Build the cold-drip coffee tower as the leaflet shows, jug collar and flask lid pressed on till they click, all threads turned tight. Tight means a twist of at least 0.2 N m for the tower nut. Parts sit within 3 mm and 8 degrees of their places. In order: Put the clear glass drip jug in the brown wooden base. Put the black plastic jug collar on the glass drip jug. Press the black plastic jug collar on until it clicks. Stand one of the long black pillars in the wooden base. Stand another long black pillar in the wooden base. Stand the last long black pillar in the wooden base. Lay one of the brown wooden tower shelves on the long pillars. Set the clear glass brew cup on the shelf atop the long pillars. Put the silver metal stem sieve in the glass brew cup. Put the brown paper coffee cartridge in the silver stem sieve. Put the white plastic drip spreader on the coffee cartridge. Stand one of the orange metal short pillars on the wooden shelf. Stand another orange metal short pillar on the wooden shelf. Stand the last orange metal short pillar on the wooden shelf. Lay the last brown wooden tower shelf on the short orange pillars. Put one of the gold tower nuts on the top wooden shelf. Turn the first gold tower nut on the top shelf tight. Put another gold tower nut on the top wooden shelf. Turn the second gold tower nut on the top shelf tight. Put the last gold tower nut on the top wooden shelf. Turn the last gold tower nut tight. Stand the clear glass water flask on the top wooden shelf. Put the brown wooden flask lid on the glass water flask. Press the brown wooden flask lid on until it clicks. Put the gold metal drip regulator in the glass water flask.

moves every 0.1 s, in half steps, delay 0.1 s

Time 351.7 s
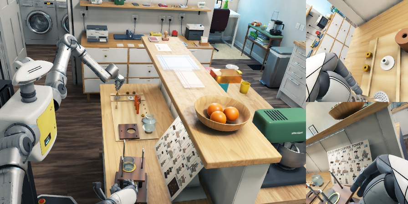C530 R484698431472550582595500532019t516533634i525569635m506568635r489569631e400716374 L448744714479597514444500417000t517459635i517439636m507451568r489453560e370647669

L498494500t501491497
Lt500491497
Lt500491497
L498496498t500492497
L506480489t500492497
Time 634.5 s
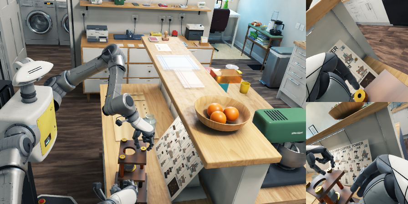C530 R484698431472550582595500532019t516533634i525569635m506568635r489569631e400716374 L504701492499600499400499505017t515473634i516425635m507454579r489457571e456628582

L498500502503386496500e479496371
L498502502504398499500
L497502504504436499500
L497500504
hold
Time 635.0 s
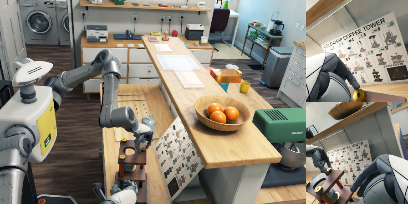C530 R484698431472549582595500532019t516533634i525569635m506568635r489569631e400716374 L504702492500600500426500433018t515473634i516425635m507453580r489457571e452626556

hold
Lt501498500
Lt501495500i500503500
L498498502500502500500
Lt501496500
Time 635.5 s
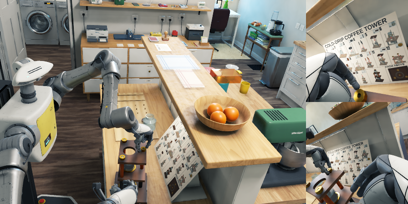C530 R484698431472550582595500532019t516533634i525569635m506568635r489569631e400716374 L504701492500600501426500433014t515470634i517427635m507453580r489457571e452626555

L497498504500504500500t501496500i500503500
Lt500501500i500503500
hold
L497498504500508500500
L497498504500540500500t500493499i500504499m500500499r500500499
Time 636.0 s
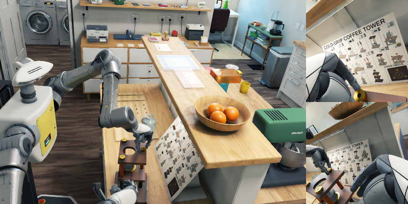C530 R484698431472550582595500532019t516533634i525569635m506568635r489569631e400716374 L504701492500600501424500435012t515470634i517430635m507453580r489457571e452626556

L497498504498574500500t501487497i501509498m500500496r500500497e512492569
L497498504498596500500t502483495i502513496
L497498504498606500500t501485495i502513496m500500497r500500497
L497498504498612502500t501485496i502514496m500500497r500500497e525530613
L497498504498614502500t501486496m500500497r500500497
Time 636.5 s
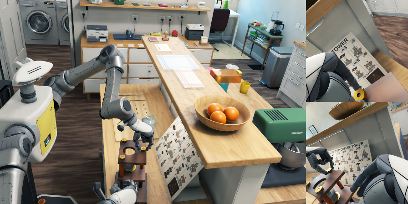C530 R484698431472550582595500532019t516533634i525569635m506568635r489569631e400716374 L503702492500600501400500504009t516466634i517430635m507453576r489457568e455626575

L497498504498614502500t501486496m500500497r500500497e520544592
L497498504496612501500t501486496m500500497r500499497
L498498502496606501500t501486496i502514496m500500497r500499497
L498498502496598499500t501487496m500500497r500499497e534578531
L498498500498598500500t500487496m500500497e549620513
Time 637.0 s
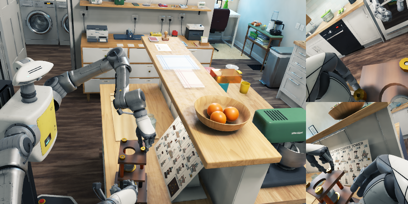C530 R484698431472550582595500532019t516533634i525569635m506568635r489569631e400716374 L504702492501600501449499586009t516466634i516430635m507452571r489456563e460636596

L498498502498602502500t500486496m500499497r500499498
L498498502499608504500t500486496
L496498501500612502500t500486496r500498499
L494496501500588502500t500486496
L494498501500546502500t500486496
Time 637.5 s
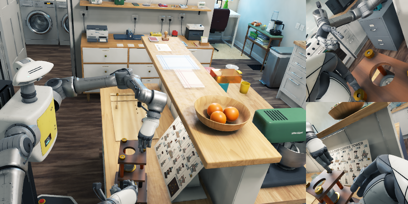C530 R484698431472550582595500532019t516533634i525569635m506568635r489569631e400716374 L504702492501600499539500592010t516467634i516431635m507451568r489454560e470662590

Lt500485496
Lt501485496
Lt500485496
L496496501502498500500t500492498i501507498
L496496501502494500500t500500499i500499500
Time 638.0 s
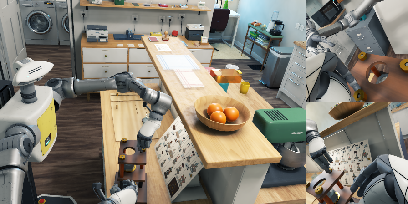C530 R484698431472550582595500532019t516533634i525569635m506568635r489569631e400716374 L504702492500600499550501587010t516467634i516431635m507451568r489453560e471665584

L496496501502482500500t500501500
L496494501500460500500i500499500
L497492504500434500500t500499500i500499500e488466555
L497494504500408498500t500500499i500498500e478440563
L497494504500394498500t500502500i500497500
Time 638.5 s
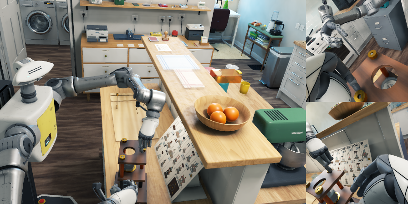C530 R484698431472550582595500532019t516533634i525569635m506568635r489569631e400716374 L504701492500600500516500599013t515469634i516429635m507451568r489453560e470661591

L496496501498394500500
L496498501498398498500t499503500m500501502r500501502
L496498501498398498500m500501506r500502505e475434480
L496498501498396498500m500502508r500503507
L498498502498392498500m500501508r500502507
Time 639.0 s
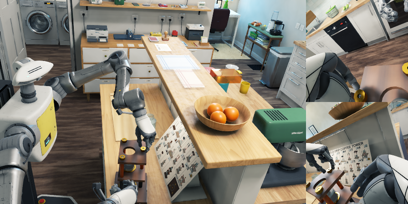C530 R484698431472549582595500532019t516533634i525569635m506568635r489569631e400716374 L503701492499600500429499570017t515472634i516426635m507453572r489455564e462641597

L500498502501388496500r500501506e487456411
L498498500503386496500m500499504
L498498500503386496500
L498500502502386498500r500500501e482484376
L497502504502398498500
